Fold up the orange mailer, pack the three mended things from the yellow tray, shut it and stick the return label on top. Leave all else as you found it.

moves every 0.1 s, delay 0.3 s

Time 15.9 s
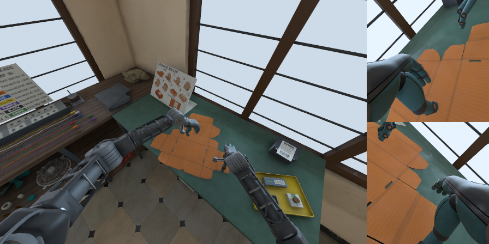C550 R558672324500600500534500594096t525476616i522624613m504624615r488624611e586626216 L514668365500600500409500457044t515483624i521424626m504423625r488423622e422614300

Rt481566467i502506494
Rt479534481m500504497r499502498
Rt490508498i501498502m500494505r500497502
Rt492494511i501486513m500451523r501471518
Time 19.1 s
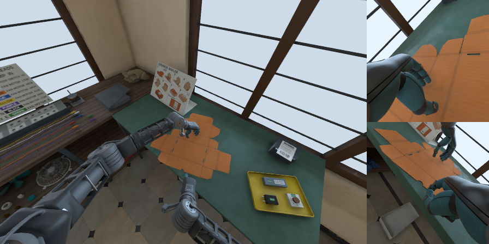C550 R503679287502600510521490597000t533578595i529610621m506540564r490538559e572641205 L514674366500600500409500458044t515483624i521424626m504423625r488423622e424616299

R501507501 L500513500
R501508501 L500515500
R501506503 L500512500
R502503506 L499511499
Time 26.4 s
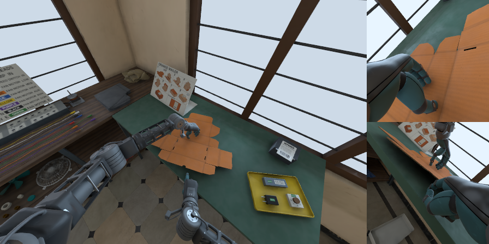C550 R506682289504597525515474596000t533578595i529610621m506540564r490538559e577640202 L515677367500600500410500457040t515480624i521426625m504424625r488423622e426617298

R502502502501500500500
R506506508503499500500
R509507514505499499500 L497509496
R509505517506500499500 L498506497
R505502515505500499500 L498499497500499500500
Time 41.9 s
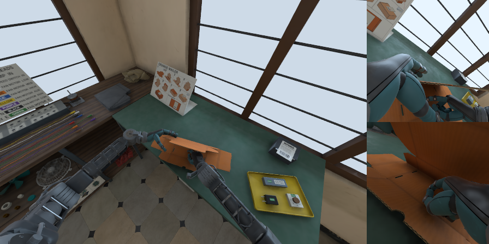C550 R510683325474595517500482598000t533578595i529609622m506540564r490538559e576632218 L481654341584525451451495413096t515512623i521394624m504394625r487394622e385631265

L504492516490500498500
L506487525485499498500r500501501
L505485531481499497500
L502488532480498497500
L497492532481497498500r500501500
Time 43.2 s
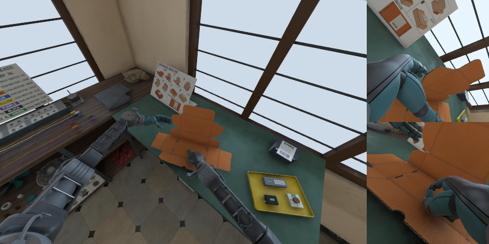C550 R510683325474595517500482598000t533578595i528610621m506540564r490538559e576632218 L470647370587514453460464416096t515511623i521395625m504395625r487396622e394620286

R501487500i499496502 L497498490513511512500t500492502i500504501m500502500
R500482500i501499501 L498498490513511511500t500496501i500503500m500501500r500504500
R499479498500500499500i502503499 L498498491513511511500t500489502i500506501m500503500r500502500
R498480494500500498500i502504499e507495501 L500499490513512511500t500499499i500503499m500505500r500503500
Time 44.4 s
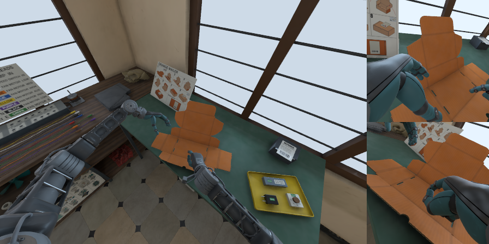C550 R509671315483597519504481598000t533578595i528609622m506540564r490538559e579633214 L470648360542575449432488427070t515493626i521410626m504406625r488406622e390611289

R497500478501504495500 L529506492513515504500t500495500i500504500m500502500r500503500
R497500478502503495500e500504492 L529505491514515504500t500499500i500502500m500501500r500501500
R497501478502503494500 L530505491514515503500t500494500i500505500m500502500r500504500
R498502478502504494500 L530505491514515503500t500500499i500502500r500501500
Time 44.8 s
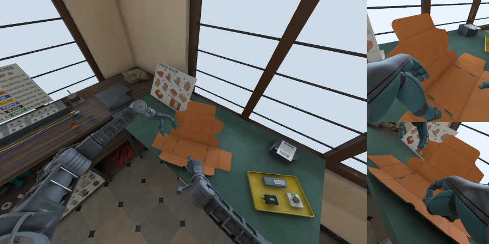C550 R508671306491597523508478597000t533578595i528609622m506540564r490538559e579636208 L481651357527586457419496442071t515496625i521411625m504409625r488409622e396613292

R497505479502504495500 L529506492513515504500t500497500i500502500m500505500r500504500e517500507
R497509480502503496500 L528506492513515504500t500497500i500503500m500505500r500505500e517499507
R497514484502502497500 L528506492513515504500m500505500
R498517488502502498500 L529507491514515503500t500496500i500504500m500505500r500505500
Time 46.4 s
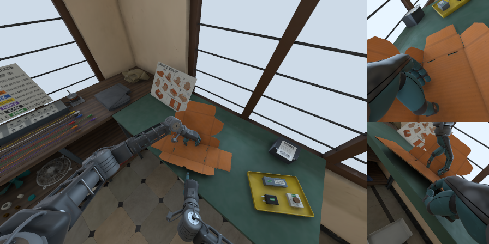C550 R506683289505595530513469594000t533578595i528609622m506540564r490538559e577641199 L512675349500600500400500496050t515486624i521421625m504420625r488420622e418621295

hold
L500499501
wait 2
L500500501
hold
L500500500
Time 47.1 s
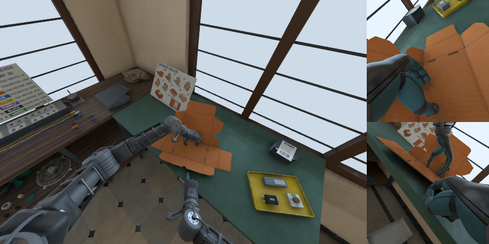C550 R506683289505595530513469594000t533578595i528609622m506540564r490538559e577641199 L512674349500600500400500496050t515486624i521421625m504420625r488420622e418620295

R502503503501500500500 L500504499
R503506506503500500500 L500510498
R506506511504501499500 L501514497500501500500
R507503516505501499500 L502514497
R507491520504500499500 L501511497
R506479520 Lt500498500
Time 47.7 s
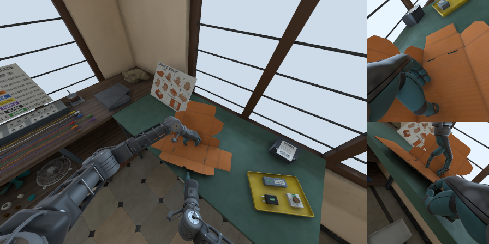C550 R507684291505594533513467593000t533578595i528610622m506540564r490538559e576642198 L512677349500600500400500496050t515486624i521421625m504420625r488420622e419621294

R507471522498500501500e505490519 Lt499497500
R509472526495500501500i501503499e504487525 Lt499496500
R511476531491500501500
R512483535488500502500i501504498 Lt500494500i500502500m500501500
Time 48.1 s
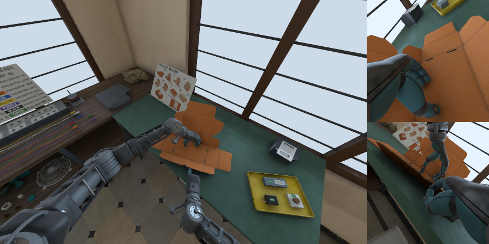C550 R510680299506593536513463592000t533578595i528607622m506540564r490538559e577640203 L512677349500600500400500497052t515489624i521421625m504421625r488420622e419621294

R513492536485500503500i501508497 Lt500490500i500504500m500502500
R512501533485500503500i501511496 Lt500489499i500505500
R507502519491500501500i501513495
R502499501499500500500i500510496 Lt500491499i500504500
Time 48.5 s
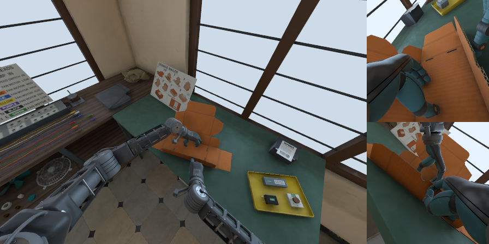C550 R514672311504597523514477596000t533578595i528601624m506540564r490538559e576634215 L512678349500600500400500497052t515488624i521421625m504421625r488420622e419621294

R497495481506500500500i500510496e509504487 Li500502500
R493491467510500500500i500508497e515508476 Lt501497500i500501500m500499500
R498480465506498504500i499505498e520503476 Lt501498500
R506468472498497511500i499505498e524495482 Li501500500
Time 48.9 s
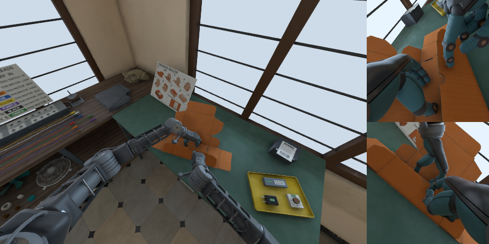C550 R516672316502599515514485598000t533578595i529610621m506540564r490538559e576633217 L513678349501600500400501497046t514484624i520422625m504423625r488420622e419622294

R518468487493499516500 L498503496t501499501m500499500
R524481498492502518500i500496502 L496493496500500501500t501501501i501499500m500498500r500499500
R527492505493505519500i500493503 L494488496501499501500t501506501i500495501m500495501r500496500
R528495509494506519500 L492488498502499500500t500504500i500498500m500498500r500499500
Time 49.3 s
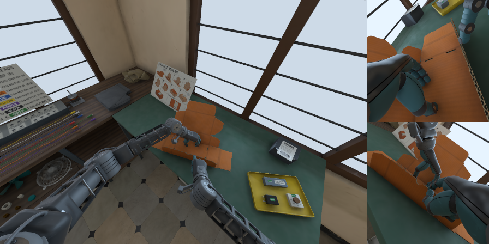C550 R516662305492598520513482597000t533578595i529617618m506540564r490538559e585632209 L512678349501600500400501497047t514484623i520422625m504422625r488420622e419622294

R530496511494506519500 L491493499503499500500t500508500i500493500m500494500r500494500
R530497510494506519500 L491497498503499500500t500502500i500499500m500498500r500499500
R529497510494506519500 L491499499503499500500t500508500i500493500m500493500r500493500
R528497510494506519500 L490500499502499500500t500502500i500498500m500498500r500498500
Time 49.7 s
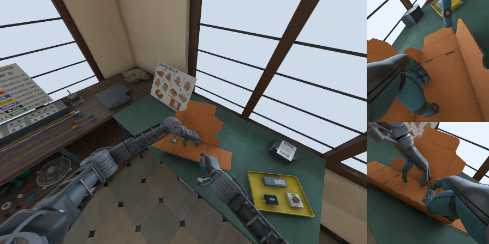C550 R526658307468594512523496597000t533578595i528611621m506540564r490538559e591630204 L510674348499600502400500496054t515487624i521419625m504419625r488418622e414621294

R528497510495506519500 L490500499502499500500t500508500i500492500m500492500r500492500
R529498509495507519500 L491500499503499500500t500502500i500498500m500498500r500498500
R529498509494507518500 L491500498503499500500t500508500i500493500m500492500r500493500e488496499
R527498510494506517500 L491501499503498500500t500503500i500497500m500497500r500497500
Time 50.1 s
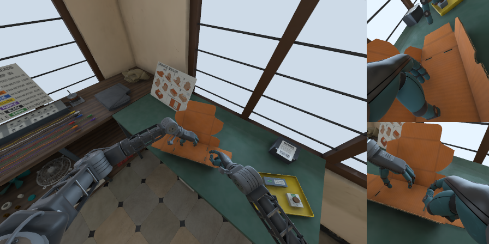C550 R537656311445583507530512595000t533578595i528611621m506540564r490538559e594628201 L506673347499600506400500494065t515493624i521413625m504413625r488412622e409620293

R521498508496505514500 L491501499503498500500t500508500i500492500m500492500r500492500
R515498505498503510500 L491502498t500503500i500497500m500497500r500497500
R508499502499502506500 L490501498502499501500t500507500i500493500m500493500r500493500
L490501499503499501500t500503500i500497500m500497500r500497500
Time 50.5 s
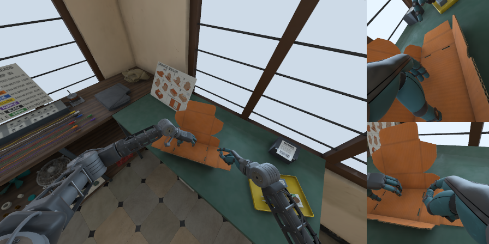C550 R547655315426567507534527590000t533578595i528611621m506540564r490538559e595628200 L502673347499599510400500492079t515500625i521407626m504406625r488406622e405620292

L491501499503499500500t501506499i500494499m500493500r500493499
L491501498503499500500t501503499i500497499m500496500r500496499
L492501499t500505499i500495499m500495500r500495500
L493501499502499500500t500503499r500497500
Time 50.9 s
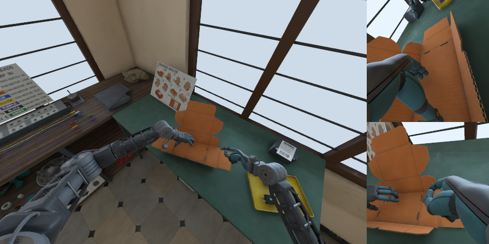C550 R550654316422562508534531589000t533578595i528611621m506540564r490538559e595628200 L499674347498599514400500491092t514507625i521399626m504400625r488399622e400619290

hold
hold
L500500500
hold
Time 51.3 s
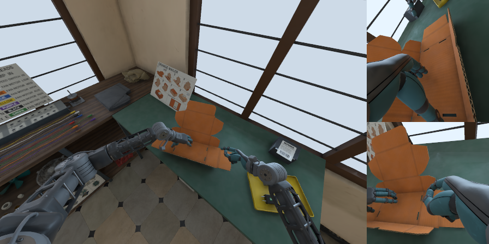C550 R550654316422562508534531589000t533578595i528611621m506540564r490538559e595628200 L495674346498599517401500489096t515512623i521395625m504394626r488393622e397618289

hold
R504508509 L500506500
R509515519 L501512501
R512522529 L501516501
R515525535 L501514502501499500500
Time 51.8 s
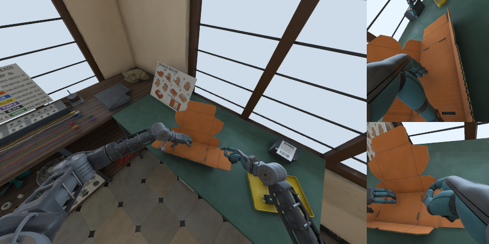C550 R550654316422562508534531589000t533578595i528610621m506540564r490538559e595628201 L495674346498599517401500489096t515512623i521396625m504394626r488393621e397619289

R516528537 L500509501
R516528536500500500500 Lm500498500
R514525531 L498508500499500502500
R511520526 Li500498499
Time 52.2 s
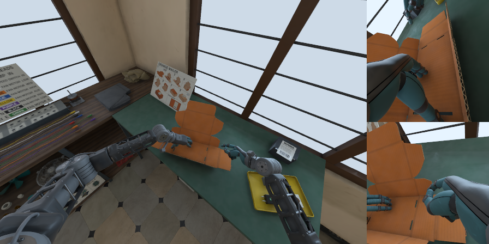C550 R555664328422562508533531589000t533578595i528610621m506540564r490538559e588627213 L496678347499598518401502489096t515513623i521396625m505395625r488393621e398620288

R507512515 Li499497499m499498501
L499508499m499497501
Lm498497501
Lt499498500i500498499
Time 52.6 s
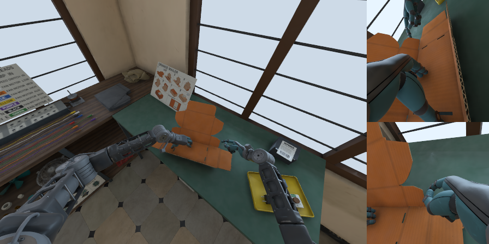C550 R560673340421561507533531589000t533578595i528610621m506540564r490538559e580623225 L496678347500598518401502489096t516513623i521396625m505395625r488393621e398620288

Lt499498501i501500500
Li501501500
Lt499497501m499497500
R501500499
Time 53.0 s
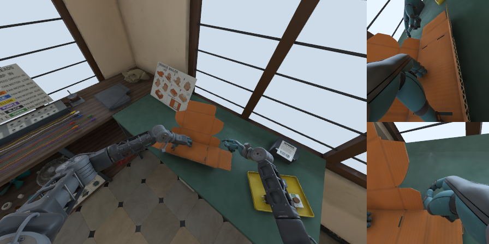C550 R560673341422562508533531589000t533578595i528610621m506540564r490538559e580623225 L496678347500598518401502489096t515514622i520394624m504395625r488393621e398620288

Lt500496501
Li500498499
R500500499
Lt500495501i500497499
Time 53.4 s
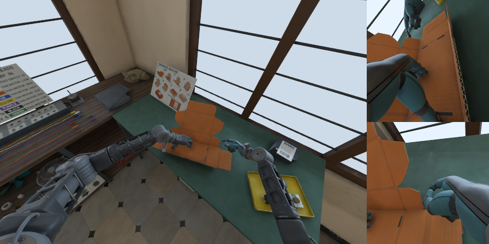C550 R560673341422562508533531589000t533578595i528610621m506540564r490538559e581623225 L496678347500598518401502489096t515514622i521396625m503393625r488393621e398620288

Lm500498501
Li501497499
Lt500494501
R497500500 Lm501500500
R486501501 Lt499494502
R478500498 Lm500501501
R480494486e510509483 Lt499495501i500501500m500501501
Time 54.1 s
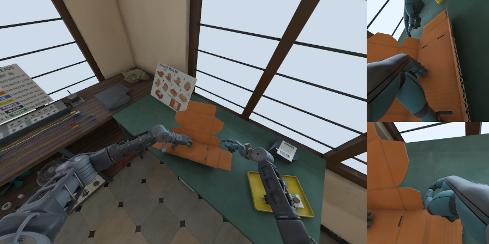C550 R560673340422562508533531589000t533578595i528610621m506540564r490538559e581623225 L496678347499598518401501489096t515512623i521393624m504391625r488393621e398620288

R487490473 Lm500501501
R487489467500499499500 Lt499496500m500502501
R480491470500497498500i500499501
R472492479501493495500i500498501 Lm500501501
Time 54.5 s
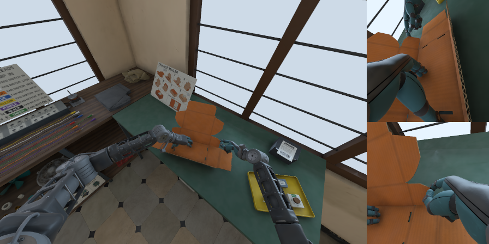C550 R553671336422562508534531589000t533578595i528611621m506540564r490538559e584626219 L496678347499598518401501489096t515512623i521395624m504392625r488393621e398620288

R468493490501490493500 Li500497499
R467493505502490492500i501496501
R468496516501491493500 Lt501496501
R473500525501494496500 Lt501497501
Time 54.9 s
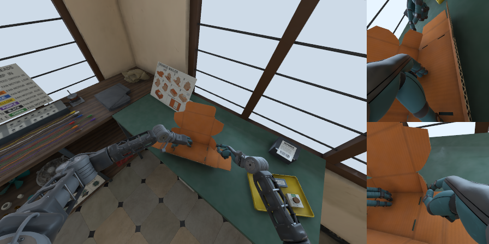C550 R543668327426567503529528592000t533578595i528611621m506540564r490538559e586629213 L496678347499598518401501489096t514511622i521396625m504393625r488393621e398620288

R478505528i501499501
R485510529i501499501 Lt501497501
R490511522 Lm500502500
R497504502i500501500 Lt502497501
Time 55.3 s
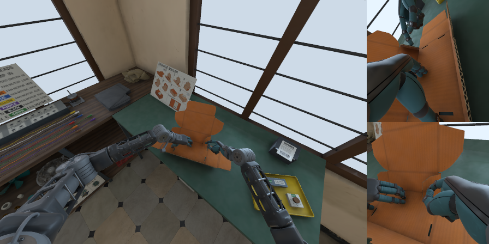C550 R532668336430572498522525594000t533578595i529608622m506540564r490538559e579626224 L496678347499598518401501489096t514511622i521394624m504393625r488393621e398620288

R503494481500500499500 Li499499499
R510487465501497497500
R512484464503492495500i499501499e531501473
R513486474504487492500
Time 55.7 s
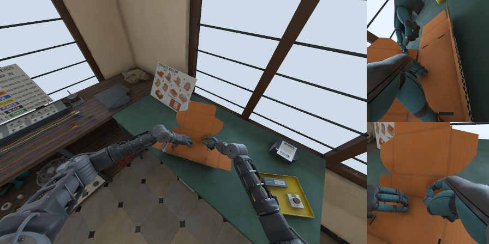C550 R530669338430572498522524594000t533578595i529608622m506540564r490538559e576625226 L496678347499598518401501489096t515511623i521394624m504393625r488393621e399620288

R514489484505484490500i500501499 Lm500502501
R514489490505483489500 Li501497498
R515490490505483489500
R514490490505483489500 Lt502497500
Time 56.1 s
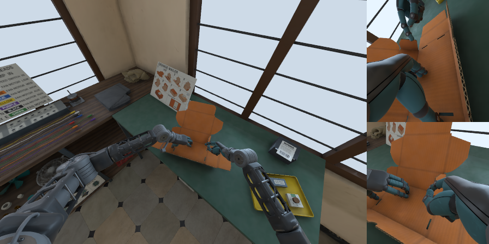C550 R535664327439579492510517598000t533578595i529609621m506540564r490538559e586624219 L496678347499598518401501489096t515511623i520395624m504393625r488393621e399620288

R514491489505483489500 Li501496498m500502502
R513491489506484489500 Lt503497501
R514491489506484489500 Li501495498m500503502
R513493488507484490500 Li500495497
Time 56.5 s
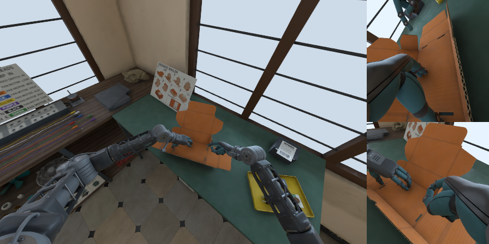C550 R542660323455588485488510599000t533578595i529610621m506540564r490538559e591620218 L496678347499598518401501489096t515511622i521395624m504393625r488393621e399620288

R510495487508484490500
R508498486509484491500 Li500498499
R506499485511485491500 Li500499500m499502501
R505500485512486492500 Lt502497500i501500500
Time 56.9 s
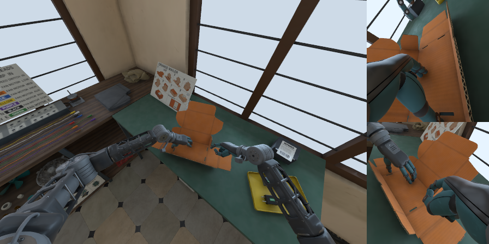C550 R548657319472595487467504594000t533578595i529610621m506540564r490538559e595618216 L496678347500598518401502489096t515511623i521394624m504394626r488393621e398620288

R505501484512486492500 Li500499500m499502500
R505502485512485493500
R505501485512485493500 Lt503497501i500501500
R505502485512485492500 Lm500503501
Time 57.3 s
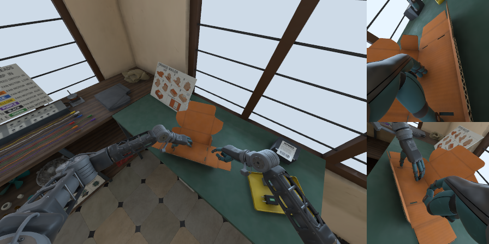C550 R550657313485599498448494585000t533578595i529610621m506540564r490538559e600618209 L496678347499598518401501489096t515511622i521393624m504393626r488393621e399620288

R505501484512486492500 Lm500503501
R505502484512486493500
R505502484512485493500
R504503485512485493500 Li500498499
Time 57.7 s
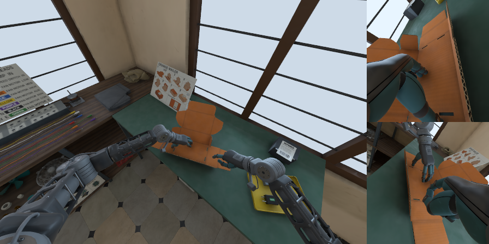C550 R553657308495599513430487571000t533578595i529610621m506540564r490538559e603618202 L496678347499598518401501489096t515512622i521396625m504394625r488393621e399620288

R503506486513486493500 Li500497499
R501511488513486494500
R498516490514485496500
R496519491514485497500e500505486 Li500498499
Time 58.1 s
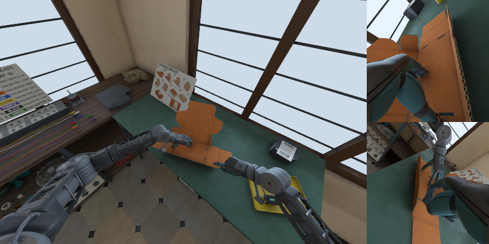C550 R555658303500595530416484552000t533578595i529610621m506540564r490538559e606618194 L496678347499598518401501489096t515511622i521396625m504394625r488393621e399620288

R496520492513487497500
R497517494511489498500
R497513496508492499500
hold
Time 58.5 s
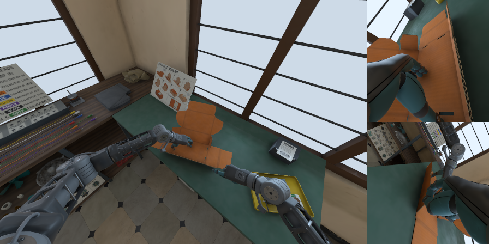C550 R554665300497588547407480531000t533578595i529610621m506540564r490538559e606619188 L496678347499598518401501489096t515511623i521395624m504393625r488393621e399620288

hold
R500500499 Li500497499
hold
hold
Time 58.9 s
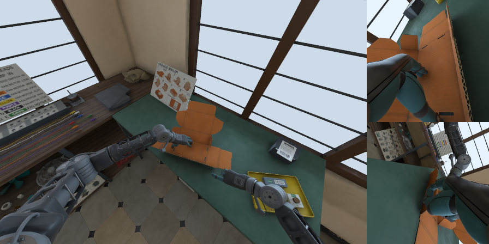C550 R553668300494585553405479523000t533578595i529610621m506540564r490538559e605621186 L496678347499598518401501489096t515511623i521395624m504393625r488393621e399620288

Lt503497500
Lm500503502
Lt503497501i500501501
R500501499 Lm499504502
Lt503497501
R500501499500499500500 Lt503496501
